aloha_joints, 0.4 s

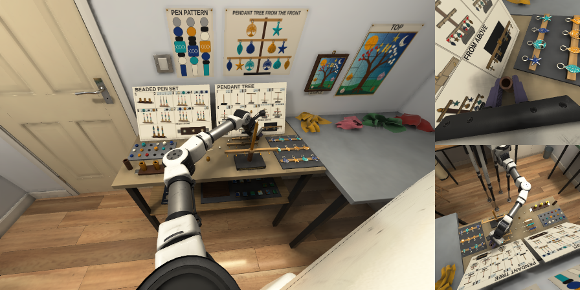R joints 5 82 82 70 93 50 10, 755 -552 39, 11 -69 -71, -99 -15 0, 22. Torso joints 524. Base. Camera 246 -37 543, 68 -33 -66, -44 -90 0
[0.080, 1.425, 1.431, 1.214, 1.629, 0.878, 0.182, 0.20, 0.524, 0.000, 0.000, 0.000]

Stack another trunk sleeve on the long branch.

[-0.013, 1.495, 1.400, 1.357, 1.607, 0.944, 0.106, 0.00, 0.524, 0.000, 0.000, 0.000]
